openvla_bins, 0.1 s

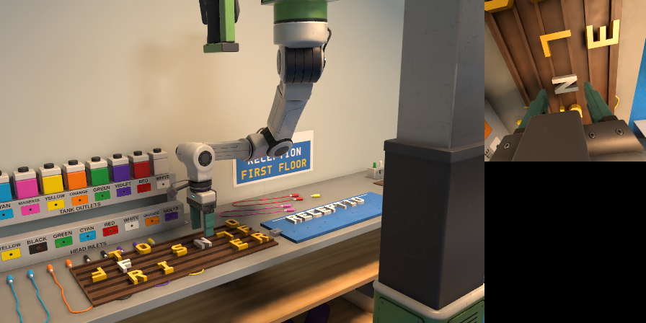R -120 203 1279, 3 97 23, 58 18 -79, 64. Base. Camera 1406, -2 -97 -23

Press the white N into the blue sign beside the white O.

128 131 128 128 128 128 174 128 128 128
